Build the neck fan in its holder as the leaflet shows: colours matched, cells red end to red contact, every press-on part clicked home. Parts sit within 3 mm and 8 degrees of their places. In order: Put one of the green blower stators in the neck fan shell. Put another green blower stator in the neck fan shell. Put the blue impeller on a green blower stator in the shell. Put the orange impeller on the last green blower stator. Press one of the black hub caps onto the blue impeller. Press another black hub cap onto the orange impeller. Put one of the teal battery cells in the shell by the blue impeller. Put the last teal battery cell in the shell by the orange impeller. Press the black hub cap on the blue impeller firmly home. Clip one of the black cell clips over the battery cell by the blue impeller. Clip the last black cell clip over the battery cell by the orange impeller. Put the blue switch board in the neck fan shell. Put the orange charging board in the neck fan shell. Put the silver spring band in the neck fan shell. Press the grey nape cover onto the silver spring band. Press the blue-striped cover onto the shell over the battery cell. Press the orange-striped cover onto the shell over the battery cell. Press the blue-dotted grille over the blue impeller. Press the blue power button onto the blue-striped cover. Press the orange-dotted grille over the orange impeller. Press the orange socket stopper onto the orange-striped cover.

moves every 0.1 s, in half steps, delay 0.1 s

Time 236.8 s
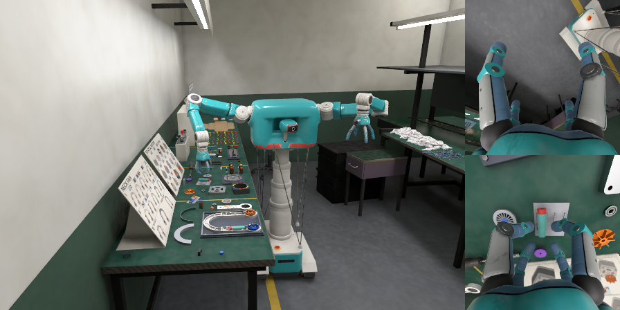C517 R453658694500600500422500437040t500473623i527500623m500527623r473500623e436563752 L676607680501600501400501495126t500573623i573500623m500427623r427500623e721574731

R500500502
hold
hold
R500498500
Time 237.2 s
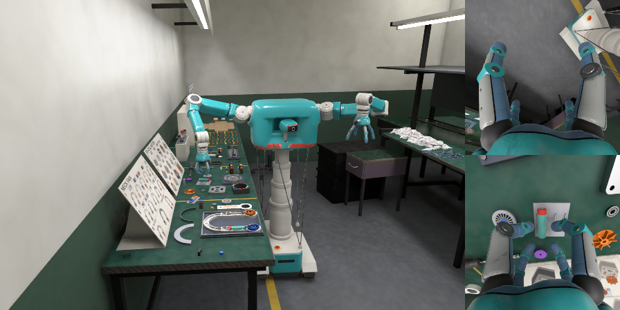C517 R453659694500600500422500437040t500473623i527500623m500527623r473500623e436563752 L676607680501600501400501495126t500573623i573500623m500427623r427500623e721574731

hold
hold
R500506502
R500516502
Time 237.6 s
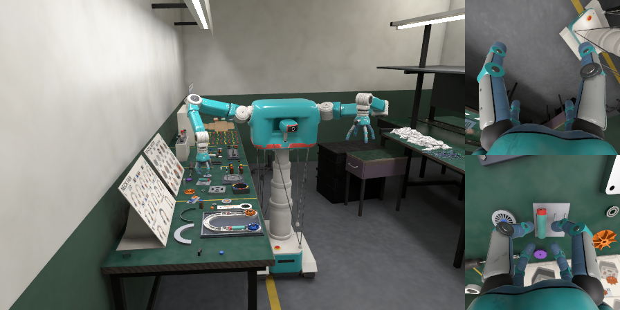C517 R453659694500600500422500437040t500473623i527500623m500527623r473500623e436564751 L676607680501600501400501495126t500573623i573500623m500427623r427500623e721574731

R500526502
R500530502498500500500
R500528502
R500524502
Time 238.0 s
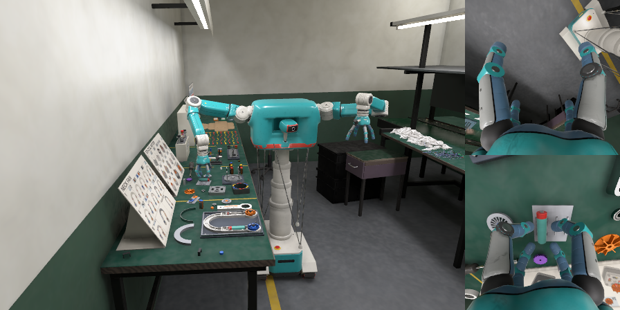C517 R453666694500600500422500437040t500473623i527500623m500527623r473500623e436568750 L676607680501600501400501495126t500573623i573500623m500427623r427500623e721574731

R500518500
R500512500
hold
R500500502
